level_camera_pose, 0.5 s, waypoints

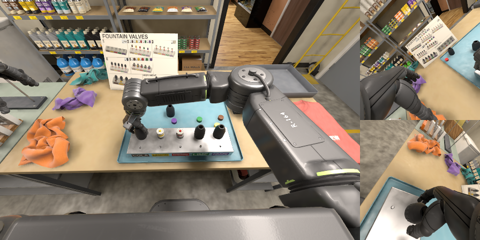R -163 440 273, 29 95 -10, -89 31 34, 55, tips 13 6 104, 20 74 105, 5 74 105, -8 34 53, -18 32 49. L -408 221 245, 0 100 0, 3 0 -100, 81, tips 13 10 103, 18 -89 104, 3 -89 105, -11 -90 102, -24 -88 86. Base. Head -1 53. Camera 529, 0 80 60, 100 0 0
R459610318529595490411531534055t500500500i500500500m500500500r500500500l500500500 L398555311500600500503500400081t500500500i500500500m500500500r500500500l500500500 B500500500 E500500

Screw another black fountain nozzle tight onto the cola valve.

R459610319523596518425529441055t500501500i500501500m500498500r500500503l500500501
